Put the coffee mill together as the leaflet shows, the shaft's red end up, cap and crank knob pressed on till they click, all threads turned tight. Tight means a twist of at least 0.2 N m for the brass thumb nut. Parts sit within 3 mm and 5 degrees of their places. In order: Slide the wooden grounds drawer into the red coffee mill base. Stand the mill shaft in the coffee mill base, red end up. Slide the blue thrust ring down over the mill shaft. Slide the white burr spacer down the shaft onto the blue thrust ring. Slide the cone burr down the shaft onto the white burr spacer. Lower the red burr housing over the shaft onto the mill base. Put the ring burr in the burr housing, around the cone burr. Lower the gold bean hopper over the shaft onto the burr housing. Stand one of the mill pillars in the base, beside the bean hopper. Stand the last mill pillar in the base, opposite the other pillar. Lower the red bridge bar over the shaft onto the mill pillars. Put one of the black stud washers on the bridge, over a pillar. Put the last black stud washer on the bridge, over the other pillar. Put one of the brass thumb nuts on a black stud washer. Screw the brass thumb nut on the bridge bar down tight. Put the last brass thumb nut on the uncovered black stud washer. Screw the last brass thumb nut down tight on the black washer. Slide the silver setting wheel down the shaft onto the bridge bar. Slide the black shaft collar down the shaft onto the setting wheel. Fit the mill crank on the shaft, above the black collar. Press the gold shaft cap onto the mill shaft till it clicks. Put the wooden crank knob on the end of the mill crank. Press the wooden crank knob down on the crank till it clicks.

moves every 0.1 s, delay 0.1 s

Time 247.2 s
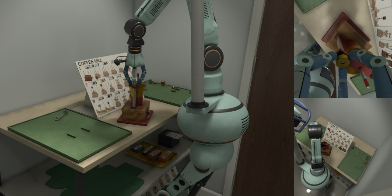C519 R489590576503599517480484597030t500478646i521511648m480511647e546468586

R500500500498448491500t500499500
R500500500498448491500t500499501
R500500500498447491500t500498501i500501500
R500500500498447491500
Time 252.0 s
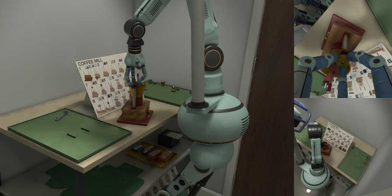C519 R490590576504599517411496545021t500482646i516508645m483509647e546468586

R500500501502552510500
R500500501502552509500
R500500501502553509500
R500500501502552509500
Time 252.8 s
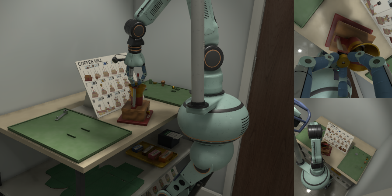C519 R489590576503599516549485586021t500483645i516510646m483509647e546468586

hold
R501501500500501500500
hold
Rt500506498i489497496m511491494
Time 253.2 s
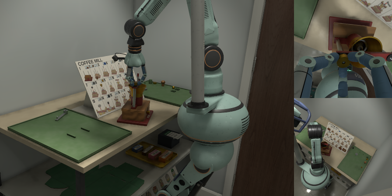C519 R489590576503599516556485581021t500483645i516510646m483509646e546468586

Rt500505499i492498497m509493496
R500501501501497499500t500502500i497499499m503498499
R500501501500491498500t500499500i501501500m499501500
R501501500499473496500t500497500i503502500m497502500
R501500500499456493500t500496499i504502499
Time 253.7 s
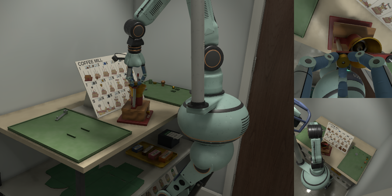C519 R489590576503599516547484587024t500481646i517510647m482510647e546468586

R500500500499449491500i503501500m498502500
R500500500498447491500i502501500m498501500
R500500500498448491500t500499501
R500500500498448491500t500498501i501501500
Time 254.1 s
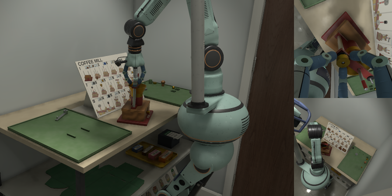C519 R490590576503599516470485594030t500478645i520512646m479512647e546468586

R500500500498447491500
R500500500499448491500i501500500
R500500500499448491500
R500500500498448491500
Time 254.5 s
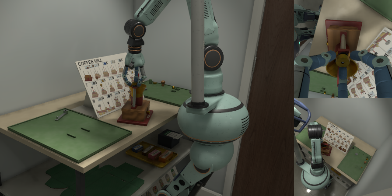C519 R490590576503598517410495543033t500476646i521512646m479512647e546468586

R500500500498448491500
R500500500498447491500
R500500500498447491500
R500500500499448491500
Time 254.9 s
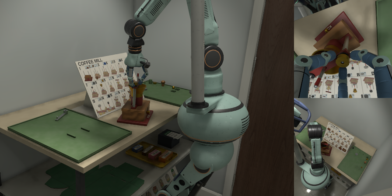C519 R490590576503599516406508466033t500476646i521512646m479512647e546468586

R500500500499447491500
R500500500498448491500
R500500500498448491500
R500500500499447491500
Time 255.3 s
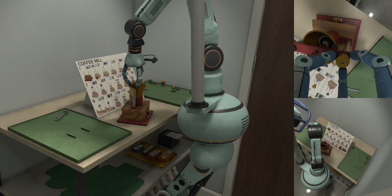C519 R490590576503599516461516409033t500476646i521512646m479512647e546468586

R500500500499447491500
R500500500498448491500
R500500500498448491500
R500500500499448491500
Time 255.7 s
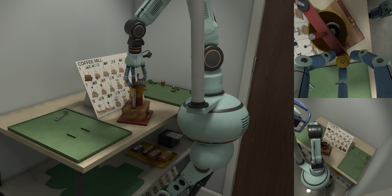C519 R490590576503599516541514410033t500476646i521512646m479512647e546468586

R500500500499447491500
R500500500498447491500
R500500500498448491500
R500500500498451492500
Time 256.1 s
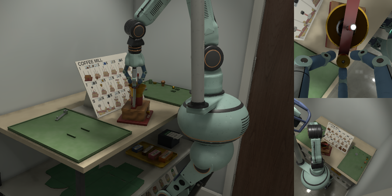C519 R490590576503599517594503467033t500476646i521512646m479512647e546468586

R500500500499469495500
hold
hold
R500500500500500500500
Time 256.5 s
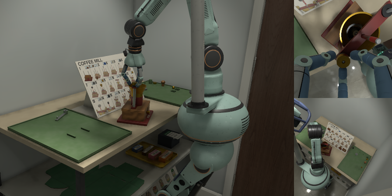C519 R490590576503599517600497503033t500476646i521512646m479512647e546468586

hold
Rt500504500i496498500m505498500
R500500500500501500500
R500500500500503500500t500504500i496498500m505497500
R500500500500505501500t500504500i496498500m505497499
R500500500500509502500t500504500i501500500m501499499
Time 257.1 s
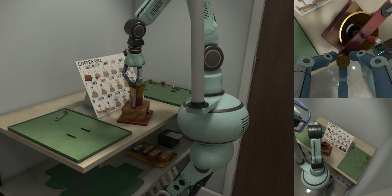C519 R490590576503599517600497500025t500480646i518510647m483510647e546468586

R500500500501525504500t500501500i498499499m503498499
R499500501502543507500t500503498i494497497m506495497
R499500501502551509500t500507497i490494496m511492495
R500500500501552509500t500508496i489494495m512491493
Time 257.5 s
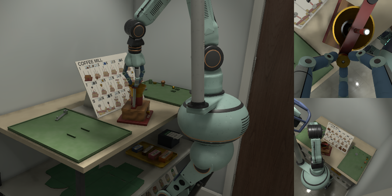C519 R490590576503599517589505455023t500481646i517510646m484511647e546468586

R500500500501552509500m512490493
R499500501502553509500t500508496m510491494
R500500501502552509500
R500500500502553509500i491496496m510490494
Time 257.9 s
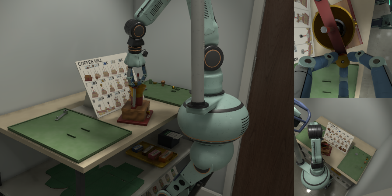C519 R490590576503599516529515405021t500481646i516509646m485510647e546468586

R500500501502553509500
R500500501502553509500
R500500501502553509500
R500500501502553509500
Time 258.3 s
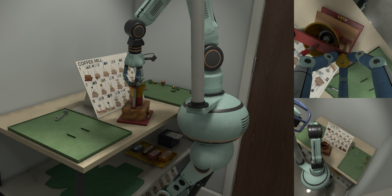C519 R490591576503599517450516415021t500481646i515509645m485510647e546468586

R500499501502553509500
R500500500502553509500t500509496i493495497m509490494
R500500500502553509500
R500500500502552509500
